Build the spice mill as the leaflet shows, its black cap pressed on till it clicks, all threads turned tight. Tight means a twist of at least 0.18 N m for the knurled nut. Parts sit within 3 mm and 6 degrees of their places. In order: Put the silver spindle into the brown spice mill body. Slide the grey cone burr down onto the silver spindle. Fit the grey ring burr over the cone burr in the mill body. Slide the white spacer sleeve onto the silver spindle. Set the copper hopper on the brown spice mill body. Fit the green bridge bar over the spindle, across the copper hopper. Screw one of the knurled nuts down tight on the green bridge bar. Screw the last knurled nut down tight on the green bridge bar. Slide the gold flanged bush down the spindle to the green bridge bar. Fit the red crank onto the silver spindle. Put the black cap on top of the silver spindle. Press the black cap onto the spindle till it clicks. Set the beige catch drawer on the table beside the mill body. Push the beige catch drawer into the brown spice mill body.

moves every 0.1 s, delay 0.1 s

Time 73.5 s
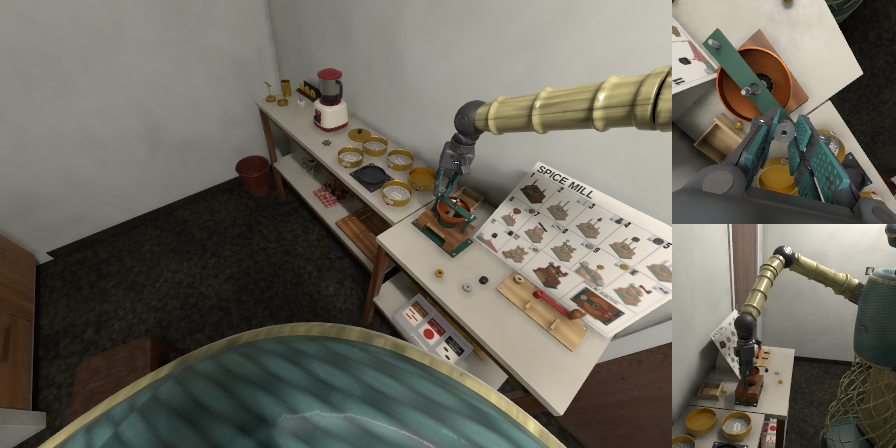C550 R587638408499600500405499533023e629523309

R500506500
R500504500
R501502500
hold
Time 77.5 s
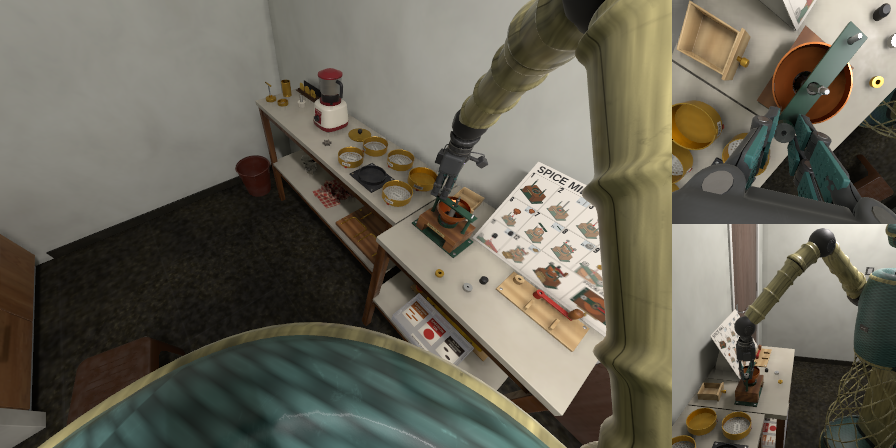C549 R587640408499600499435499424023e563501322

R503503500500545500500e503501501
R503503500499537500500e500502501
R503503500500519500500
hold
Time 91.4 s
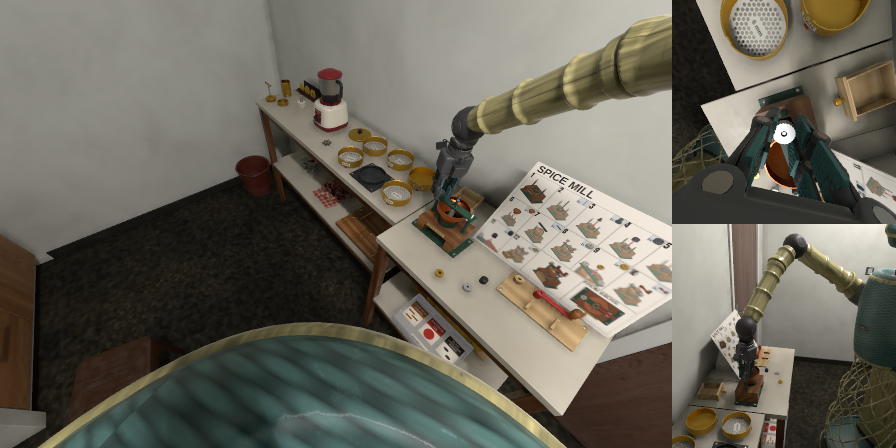C549 R587641408500600501600500491023e604507315

R502500500500555499500
R503500500499550499500
R503500500499545500500e479496504
R503500500500548499500e479497504
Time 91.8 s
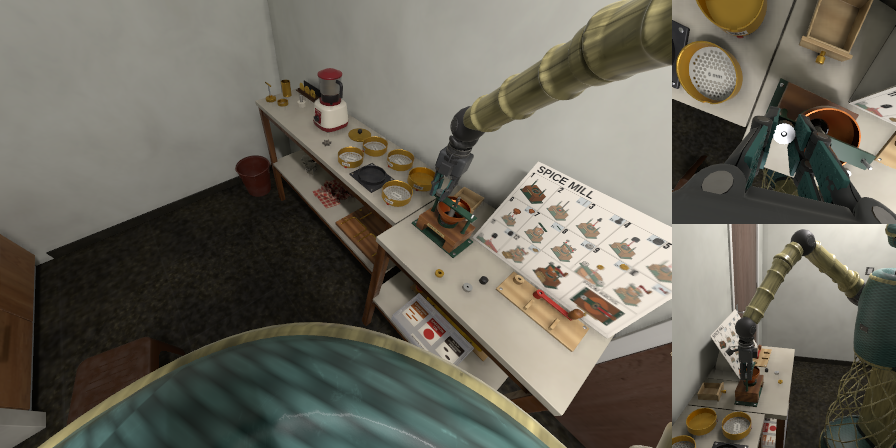C550 R587641408500600500562500422023e591503318

R503500499500553499500
R503500499500556499500
R503500500499557499500
R503500499499557499500e463500507
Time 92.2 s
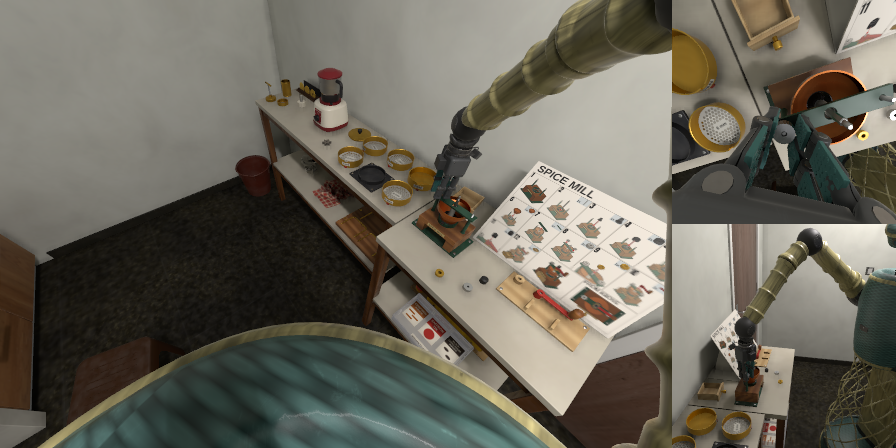C550 R587641408499600500490499401023e579501319

R503500499500556499500
R503500499500553499500
R503500499499547499500e477503505
R503500499499541499500e493501502
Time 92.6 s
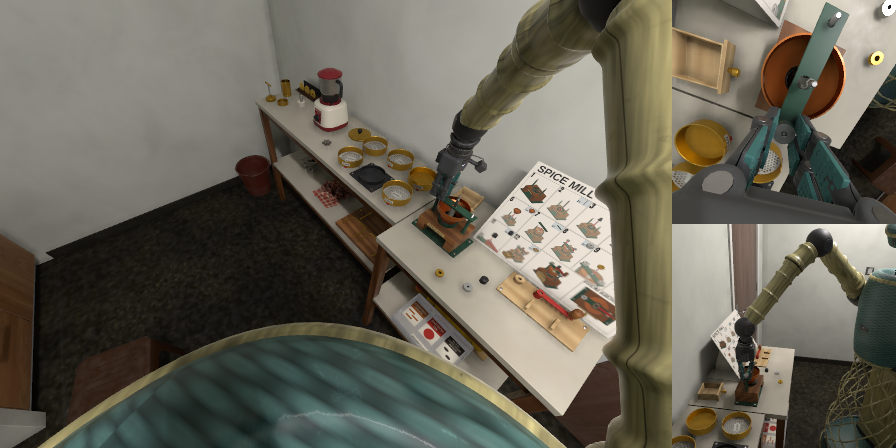C550 R587641408499600500419499441023e565501322

R504500499500524500500
R504500499500508500500
hold
hold
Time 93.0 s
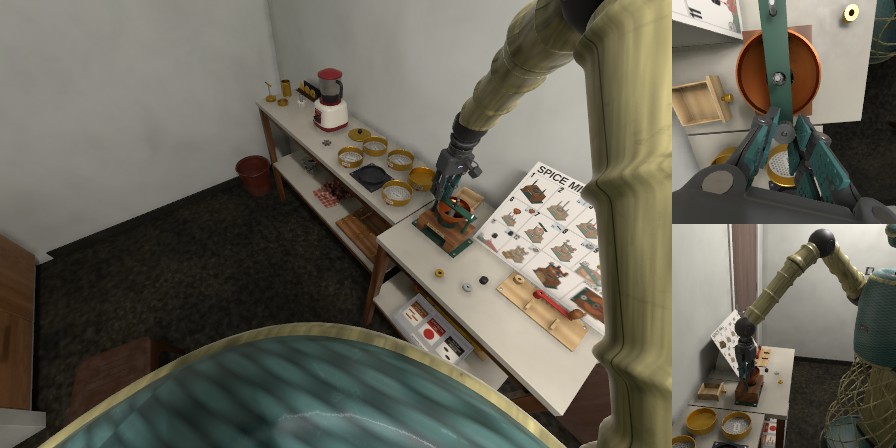C550 R587641408499600500403499476023e563502322

R501500500500500500500
hold
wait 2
R500500500
hold
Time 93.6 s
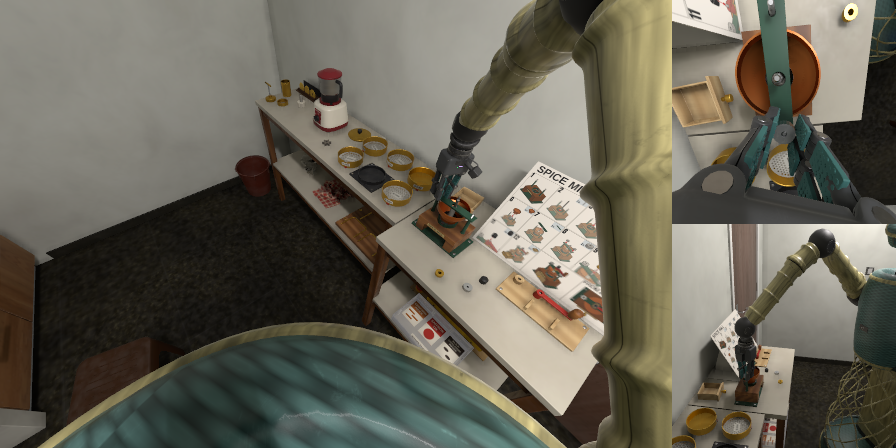C550 R587641408499600500403499476023e563502322

hold
hold
R502500500499476499514
R503500499499452499500
R502500499500444500500e537498494
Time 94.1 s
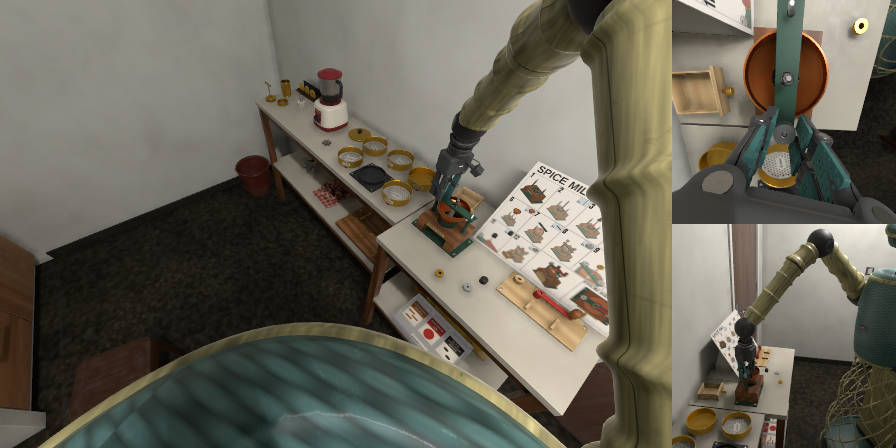C550 R587641408499600499412499453034e565502322

R500500500500443500500
R499499500500443500500
R499500500500444500500e536504493
R500500500500445500500
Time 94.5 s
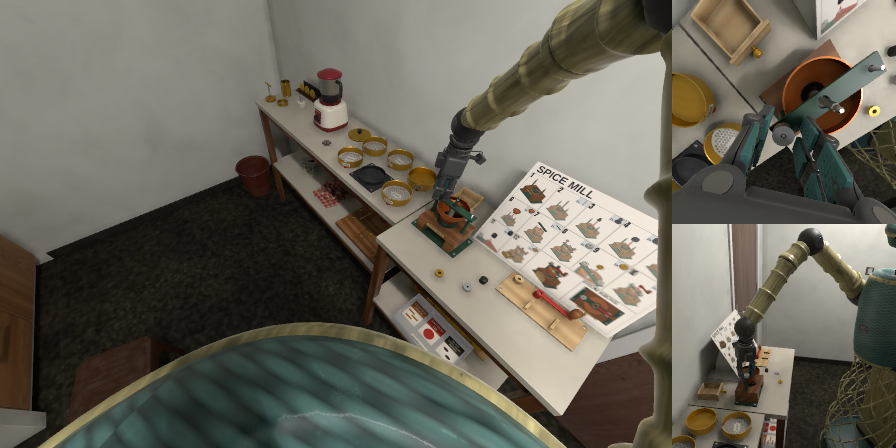C550 R587641408500600499479499402037e579501320

R500500500500444500500
R500500500500443500500e535508493
R499501500500444500500
R499500500500444500500e534512493
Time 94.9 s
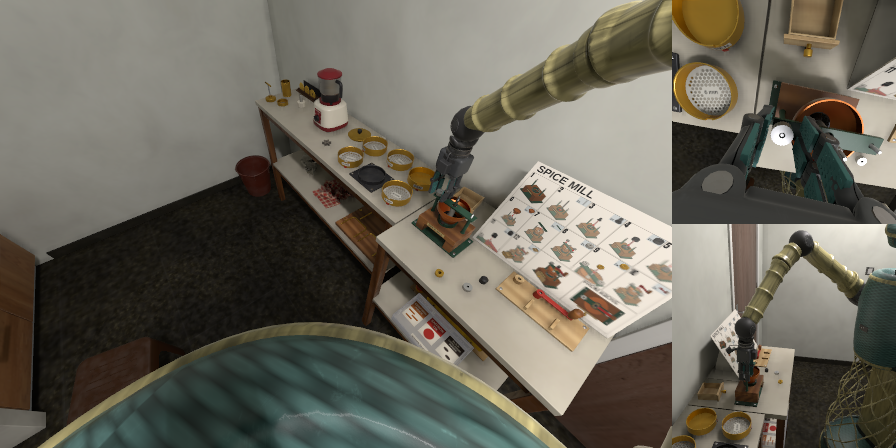C550 R588641408501600500560499420037e594504317

R499500500500445500500
R500500500500445500500e532515493
R500500500500443499500
R499501500500443500500e530517493
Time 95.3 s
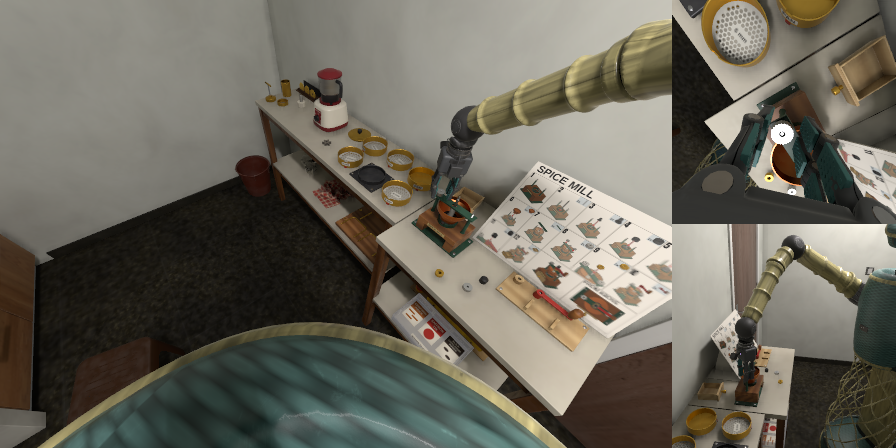C550 R588641408501600500600499492037e609510314

R499500500500444500500
R500500500500444500500e527519493
R499500500500444500500
R500500500500446500500e522520495
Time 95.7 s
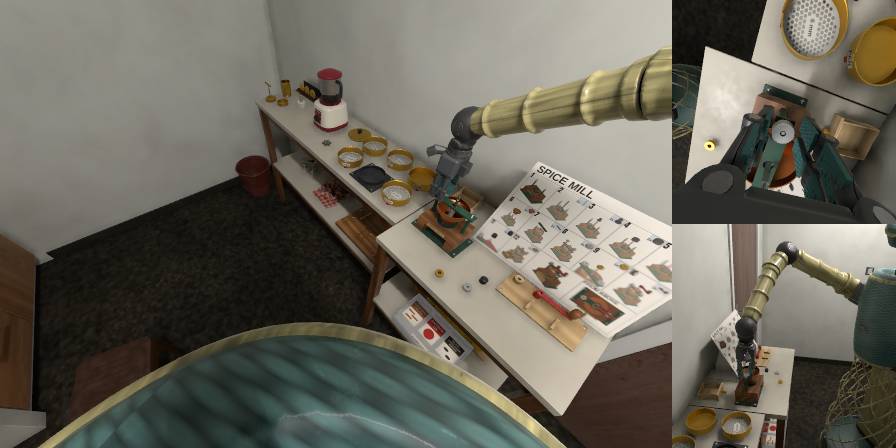C550 R587641408500600501571499571037e621518311

R500500500500447500500
R500500500500447500500e518518495
R499500500501447499500
R499500500501447499500e515517496
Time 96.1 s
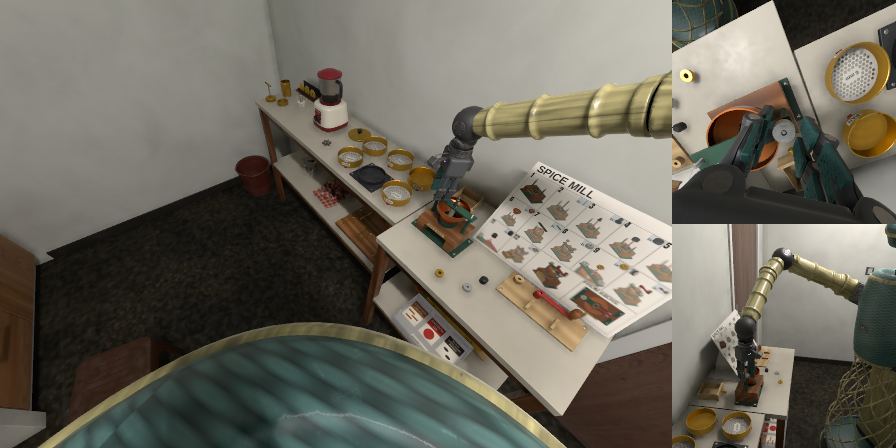C550 R588641408500600501497499600037e629526309

R499500499500448500500
R500500500500449500500
R500500500500449500500e510516498
R499500500500449499500
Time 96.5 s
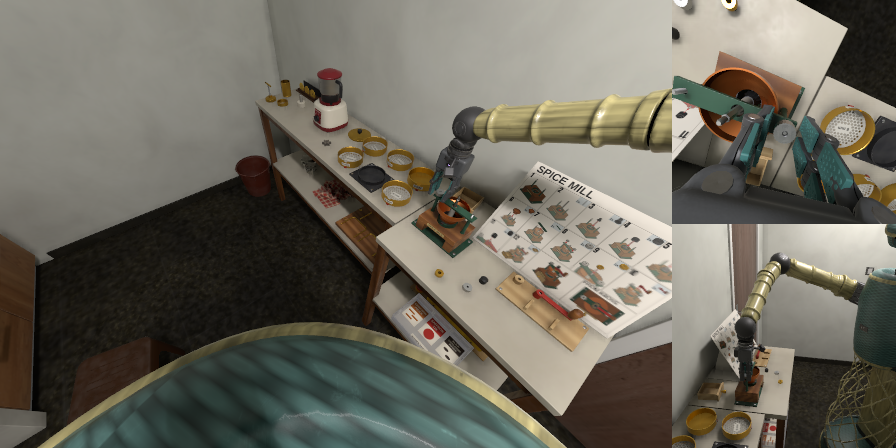C550 R587641408499600501427499568037e635533308

R500501500500449499500e508516499
R500500500500455500476
R500500500500475500500
R499500500500492500500
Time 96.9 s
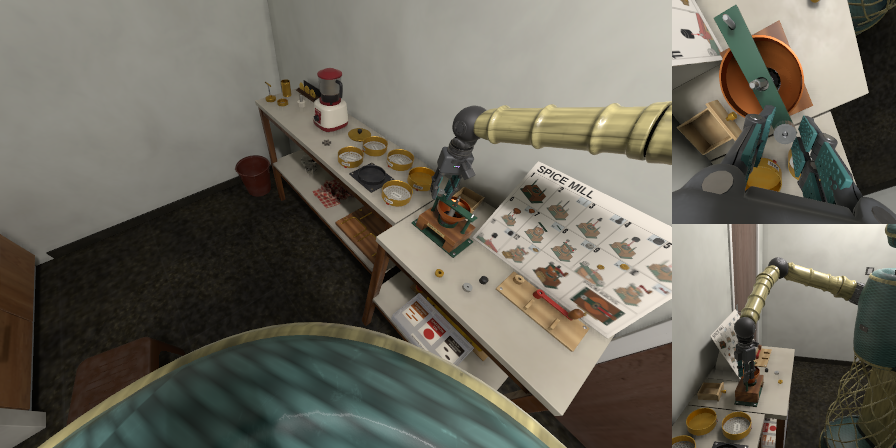C550 R587641408499600500400499506026e638539307

hold
hold
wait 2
R501500500500522500500
R501500500500543500500e495490501
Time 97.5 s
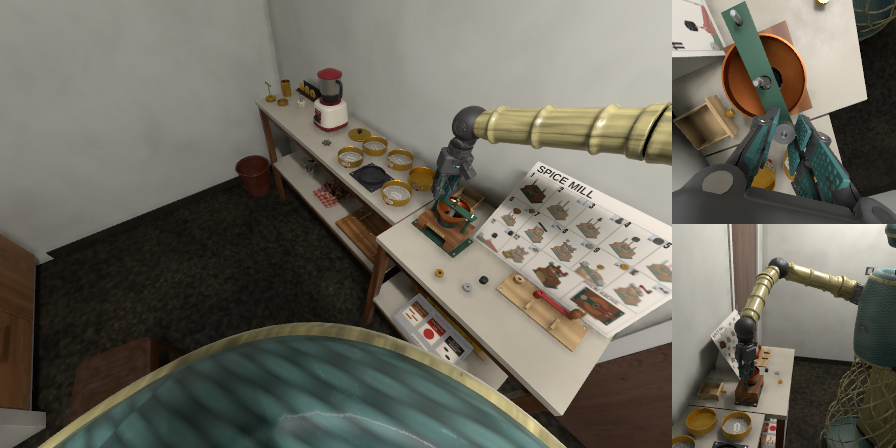C550 R587641408499600500400499503023e639539307

R501500500500551500500
R501500500500552501500e493487501
R501500500500552501500
R500500500500552500500e489484502
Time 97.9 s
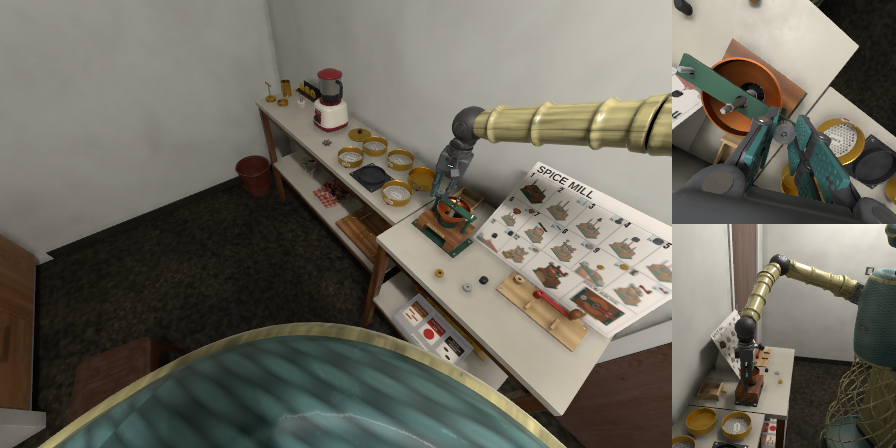C550 R587641408499600500426499567023e636534308

R500500500500552500500e479473505
R501500500500554501500
R501500500501555500500
R501500500501555500500
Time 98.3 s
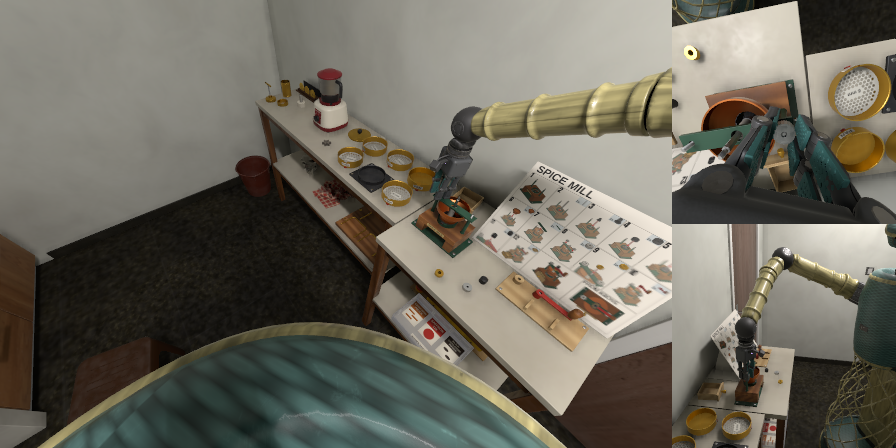C549 R587642408500600501495499600023e627524310

R501500500501550501500
R501500500501537501500
R501500500501525500500e492493501
R501500500501520500500
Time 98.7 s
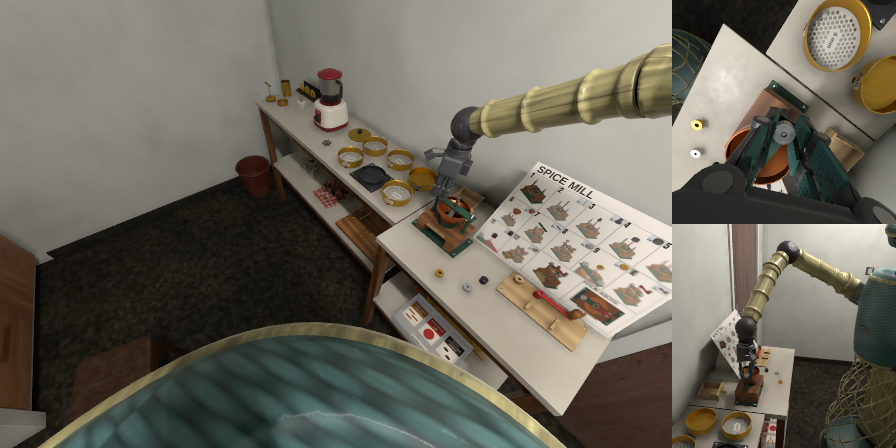C550 R587641408501600500561500579023e619516312

R501500500501520500500
R501500500501519500500
R501500500501523500500
R502500500501537500500
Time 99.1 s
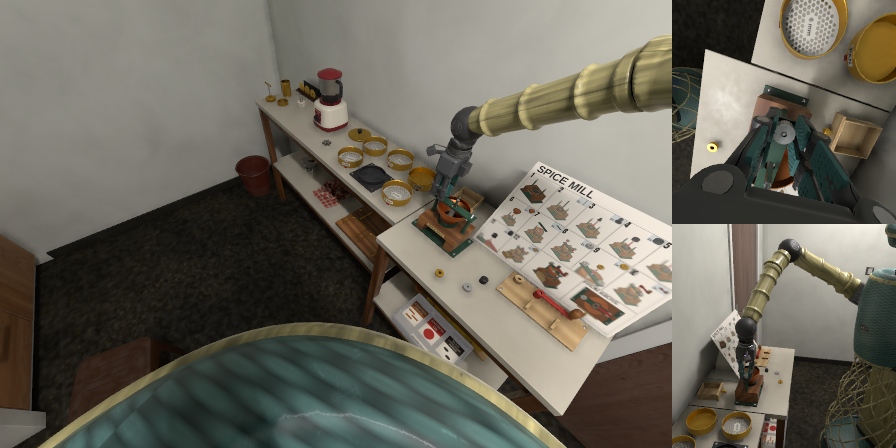C550 R587641408500600500582499558023e615514313

R502500500501551500500e474485506
R501500500500556500500
R502500500500557500500e469486506
R502500500500557500500
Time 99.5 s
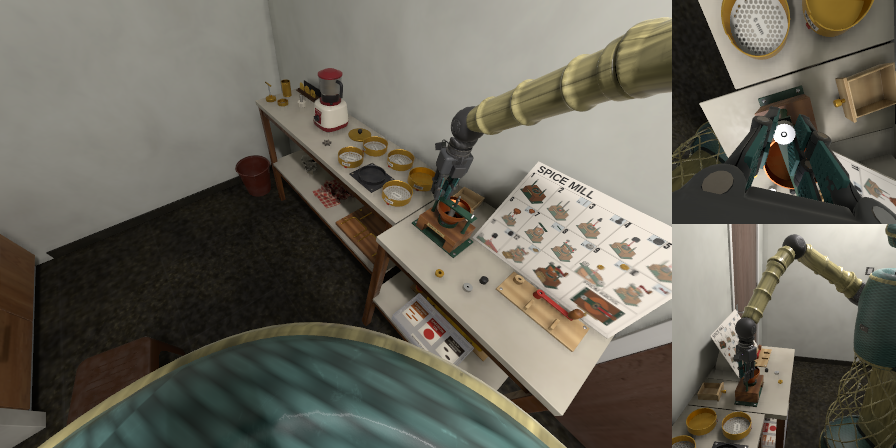C550 R587641408501600500600499493023e605508315

R502500500501555499500
R502500500501551499500e469490506
R502500500500547499500e478494504
R502500500500548499500
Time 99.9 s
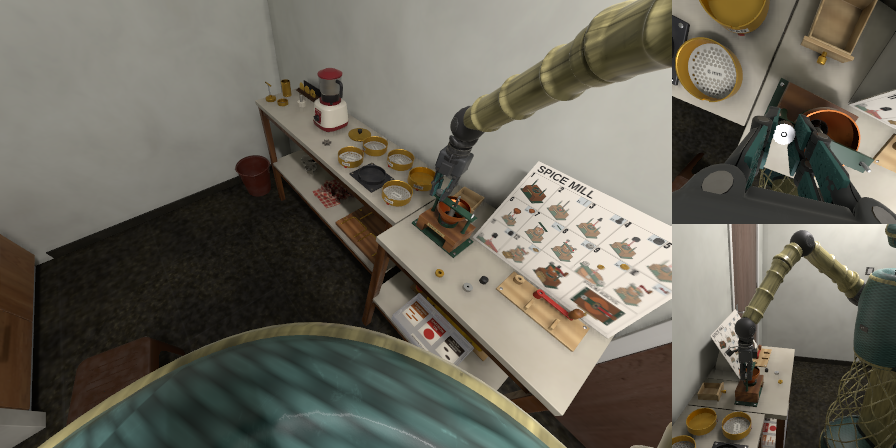C550 R587641408500600499564499423023e592504317

R503500499500552499500e470494506
R502500500500556500500
R502500499500557500500
R503500500500547500500
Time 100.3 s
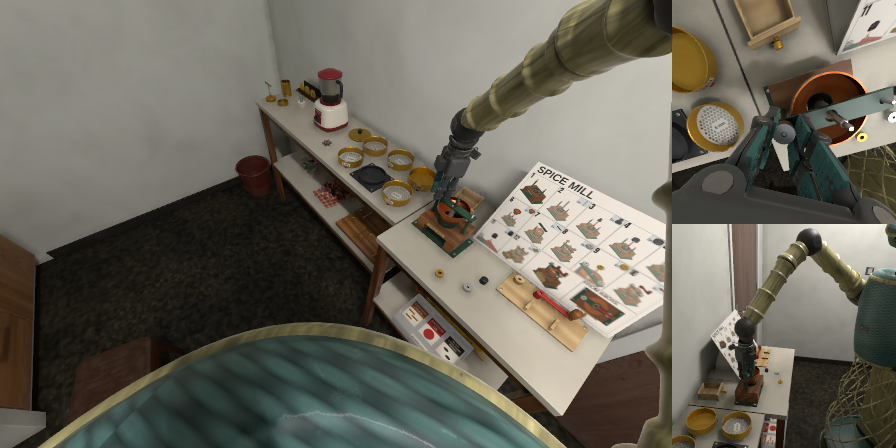C550 R587642408500600499492499400023e580502320

R503500500500532500500
R503500500501522500500
R503500499501519500500
R503500499500519500500e491500501
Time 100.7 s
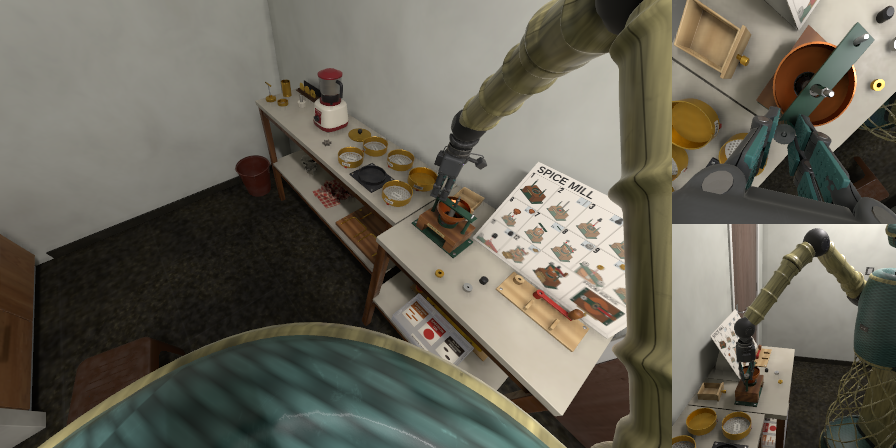C550 R587642408499600499442499419023e570502322

R503500500500519500500
R503500500501518500500
R503500500500516499500
R503500500500515499500
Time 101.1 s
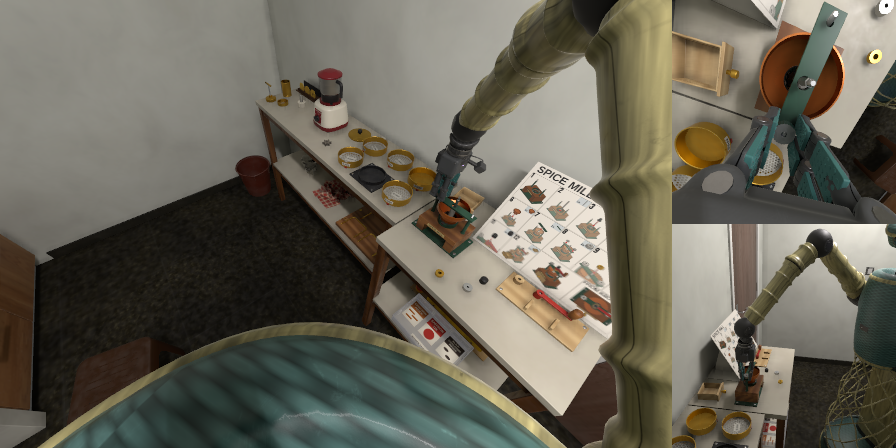C550 R587642408499600499422499438023e565502322

R503500500501515500500e496500500
R503500500501515500500e502499499
R503500499501515501500
R503500499501515501500e504499499
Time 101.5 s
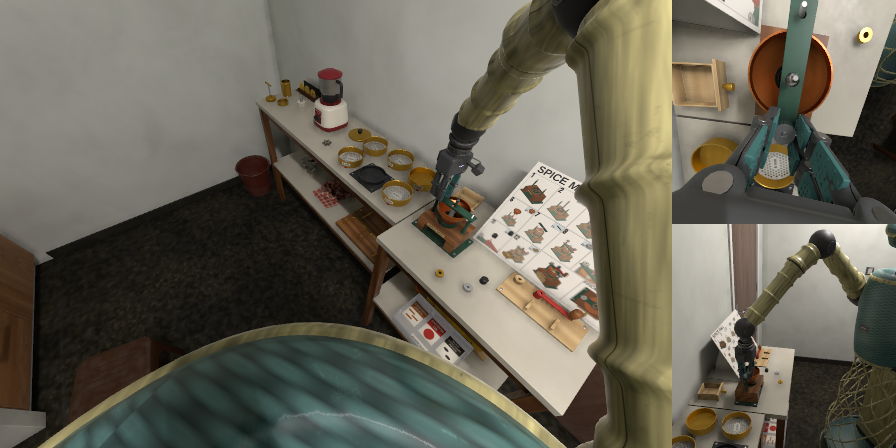C550 R587642408500600498410499457023e562502323

R503500500501514500500e508498498
R503500500501510501500
hold
hold
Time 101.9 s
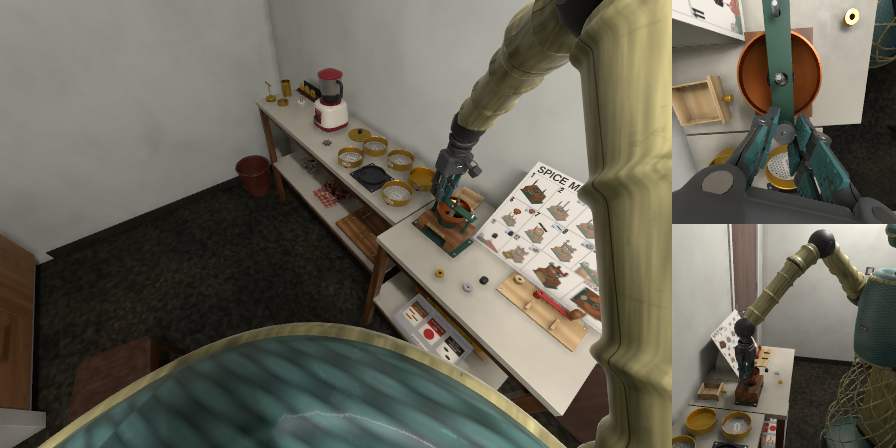C550 R587642408500600499403499475023e563502323

R500500500500500500500
hold
hold
hold
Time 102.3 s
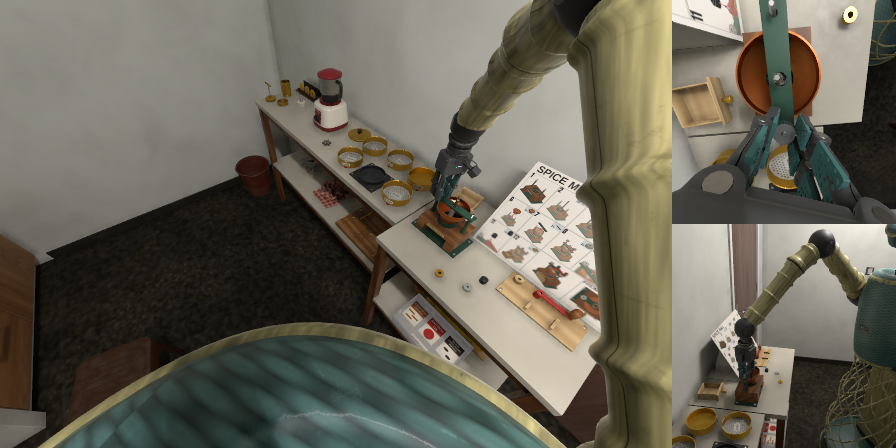C550 R586642408500600499403499476023e562502323

R500500500500500500500
hold
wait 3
R501500500501475501513
R502500499501451501500
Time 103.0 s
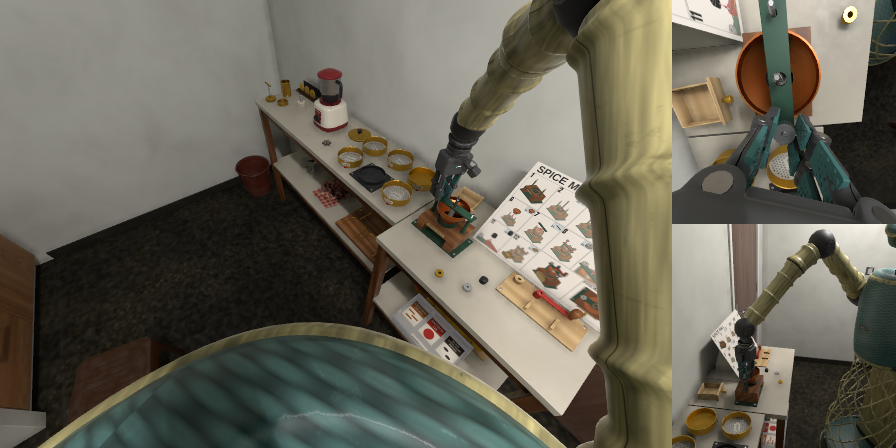C550 R587642408500600499404500472023e562502323

R503500500501443501500e541498493
R501501500500443501500
R500500500500443500500
R499501500500443500500e538504493
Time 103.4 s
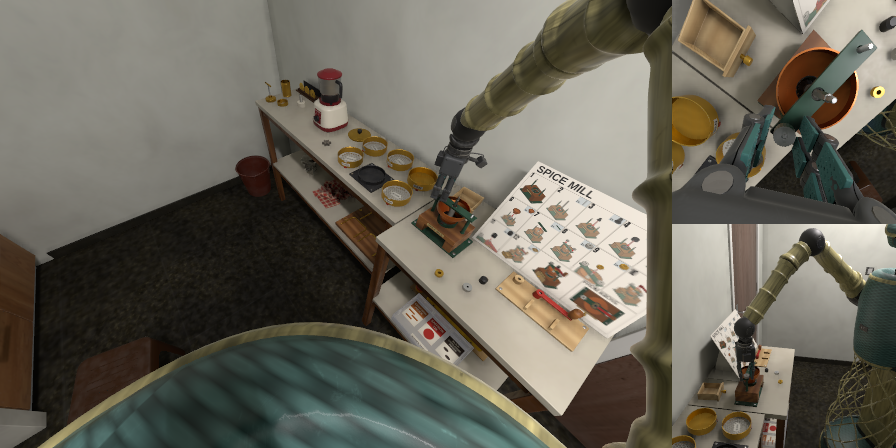C550 R587642408500600499459499409036e576502321

R499501500500444500500
R501501500500444500500
R500501500500443500500e536510493
R499501500500443500500
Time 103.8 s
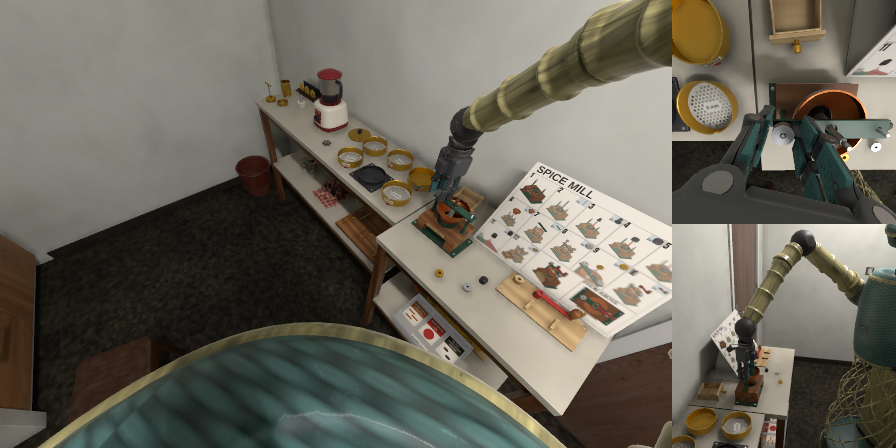C550 R587642408501600499543499410036e591504318

R500501500500443500500
R500501500500443500500e533515493
R500501500500444500500
R500501500500443500500
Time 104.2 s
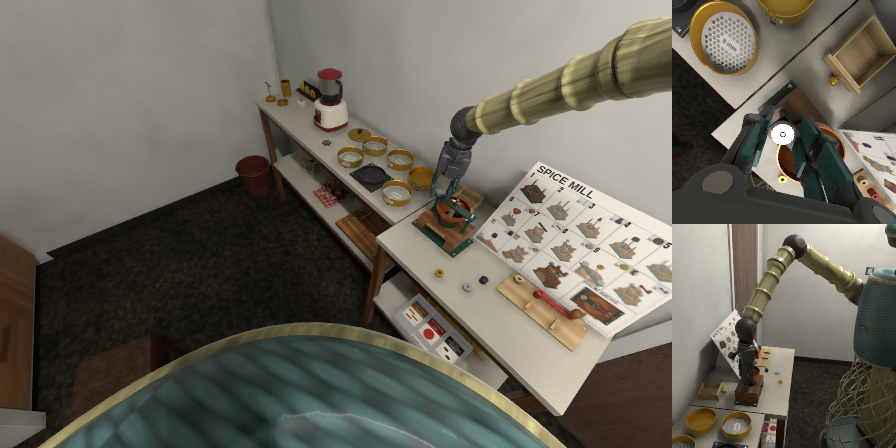C550 R587641408501600500597499474036e606509315

R499501500500443500500e530518493
R499501500500444500500
R500501500500444500500
R500501500500445500500e524519494
